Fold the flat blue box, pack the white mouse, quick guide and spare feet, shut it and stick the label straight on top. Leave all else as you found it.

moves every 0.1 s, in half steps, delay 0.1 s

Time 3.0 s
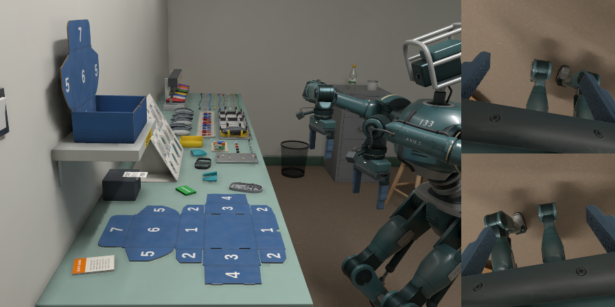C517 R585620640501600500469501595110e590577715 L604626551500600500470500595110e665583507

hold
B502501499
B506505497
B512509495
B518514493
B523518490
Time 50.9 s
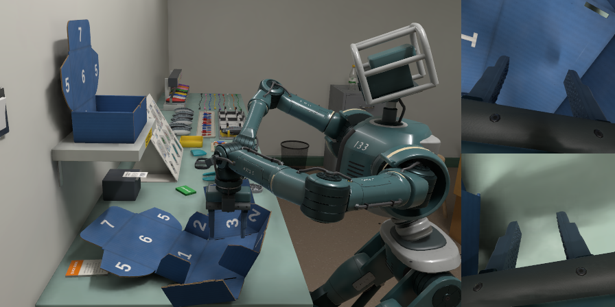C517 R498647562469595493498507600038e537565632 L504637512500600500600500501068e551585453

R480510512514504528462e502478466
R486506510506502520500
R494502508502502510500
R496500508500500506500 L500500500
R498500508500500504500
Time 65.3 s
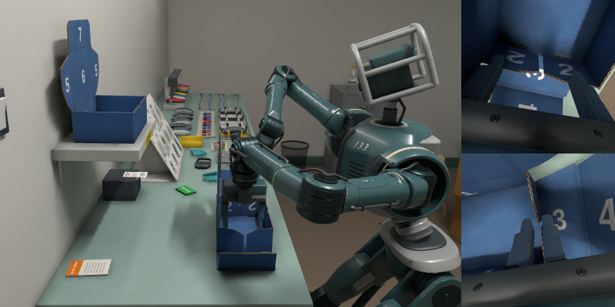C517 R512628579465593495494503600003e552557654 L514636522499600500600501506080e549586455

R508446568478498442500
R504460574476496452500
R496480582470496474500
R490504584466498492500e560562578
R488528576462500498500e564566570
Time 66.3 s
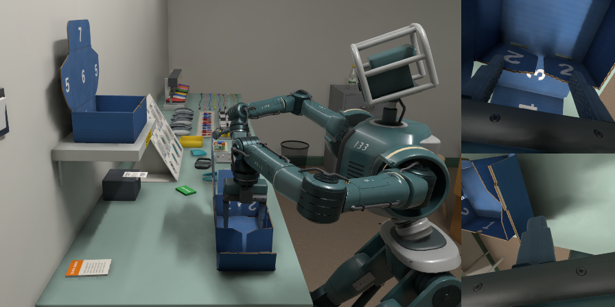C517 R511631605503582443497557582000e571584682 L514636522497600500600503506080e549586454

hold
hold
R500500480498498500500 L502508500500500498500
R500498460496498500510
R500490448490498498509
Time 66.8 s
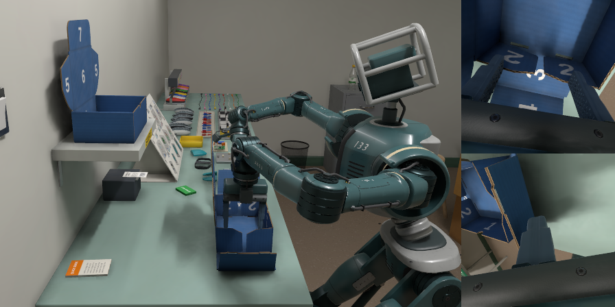C517 R511631602503581442496558581000e569583680 L514636522498600500600502506080e549586455

R500482446484500498523
R500484444482500500500e484494490
R502490440482500500537
R502502436480500500500
R502510440482500498500
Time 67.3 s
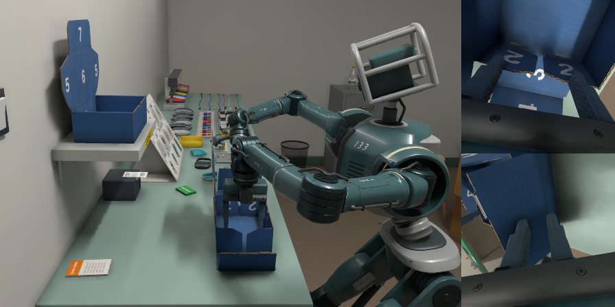C517 R512628587503572431497569572031e563583677 L514636522498600500600502506080e549586455

R502508462488500500500
hold
hold
hold
R500514478500500500520 L502510500500500496500
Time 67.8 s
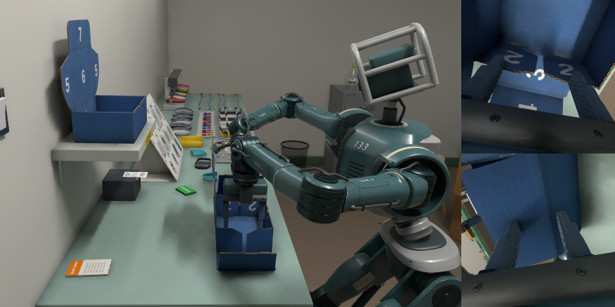C517 R512629580503567426497574567046e562584676 L514636522498600500600502506080e549586455

R502528456502500500525
R502536452512500500500e460484466
R500536464524500500500e460466460 L500510500
R498528478530500504500e466454458
R496524490532502506496
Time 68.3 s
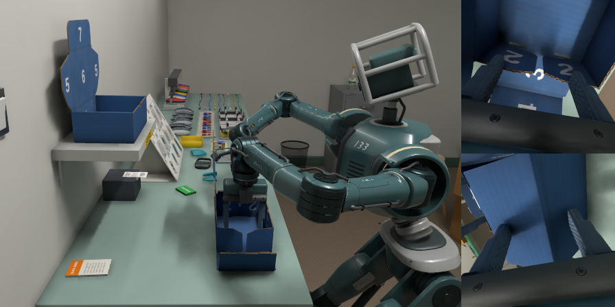C517 R513637571503575434496566575071e553579667 L514636522499600500600501506080e549586455

R494520496534502508500
R492520498534500510495
R492520500534502512500
R490522500532504514493
R488522502530504516494
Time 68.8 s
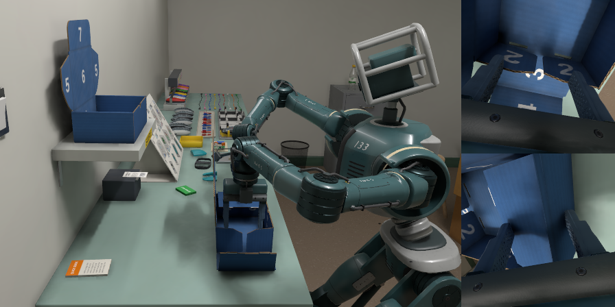C517 R511641570494591460493540591060e547566655 L514636522499600500600501506080e549586455

R486520500530504516493
R486520504530504518494e484474452
R484518506528504520487e484488458 L500510500500500496488
R482518506524506522500e486486458
R480518506522506526490e484492458
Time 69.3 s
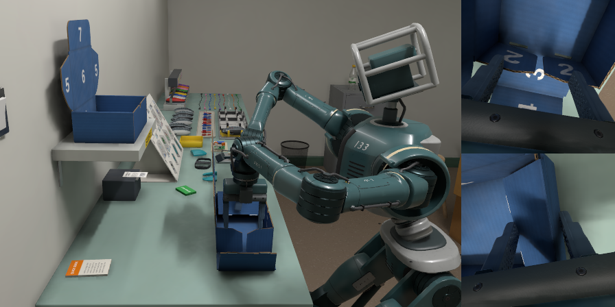C517 R508646571477596486492513599045e543560642 L514636522499600500600501506073e549586455

R478514508518506530500e486504474
R476512508512504530463e486516488 L502510500
R482508510506504520500 L502510500
R488504508500502510500
R492502504498500506500
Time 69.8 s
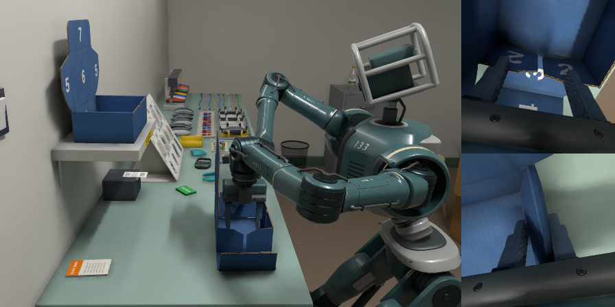C517 R504648574456590498496500600019e541561639 L514636522500600500600500506068e549586455

R494502500500500506500
hold
R496502498
hold
hold
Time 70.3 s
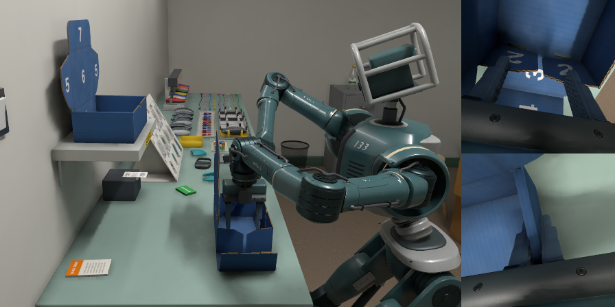C517 R503648575454589497494500600009e541561640 L514636522500600500600500506068e549586455

hold
hold
hold
hold
hold
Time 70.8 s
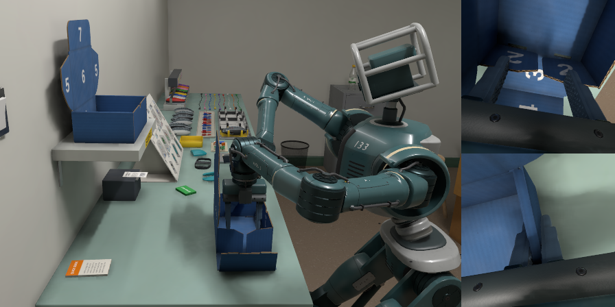C517 R503648575454589498494500600009e541561640 L514636522500600500600500506068e549586455

hold
L504478490500490500472
L506450478500478500500
L508448464502460500500
L512468452500444500500
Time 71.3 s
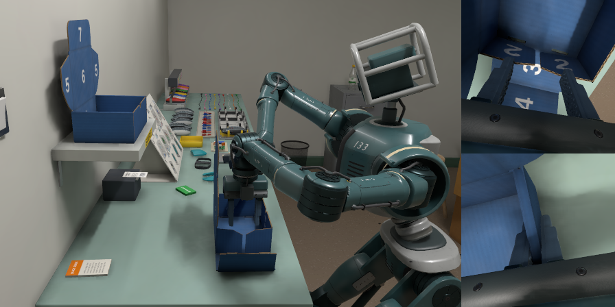C517 R503648574453588498495500600009e541561639 L515630519499600500599501517048e552583452

L512480444500434500500
L512484442500434498460e538486462
L510490442500434498500e540488462
L506494442500434500500e538498464
L504500442502434498500
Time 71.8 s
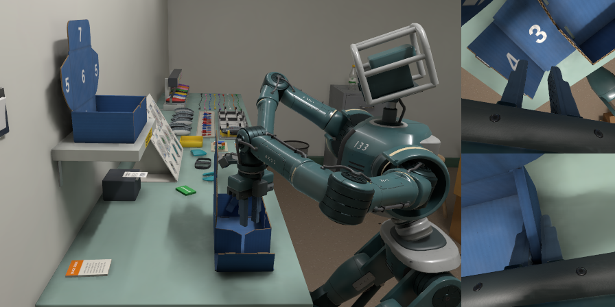C517 R503648574453588498495499600008e541561639 L518625504500600500572500570018e562581441

L502506442504434498500
L500514444504434498500
L496518444504434498500
L496520448506434498500
L496528454506438498500
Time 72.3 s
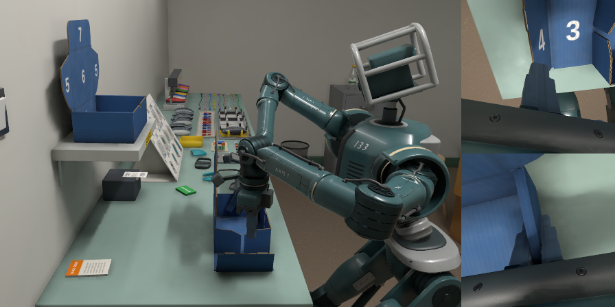C517 R503648574453588498496499600008e541561639 L518628489500600505519495598000e572585433

L496554474502458498500e520514486
L496574492498480498500
L500554502496494500500
L500522502
L500502500
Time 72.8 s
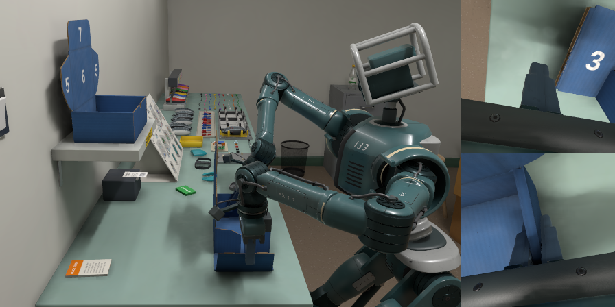C517 R503648574453588498496499600008e541561639 L517640484500600505492495600000e574589432

hold
L498498504502502500500
L490496530510504500500
L482496556520506500500
L484504572528504502500
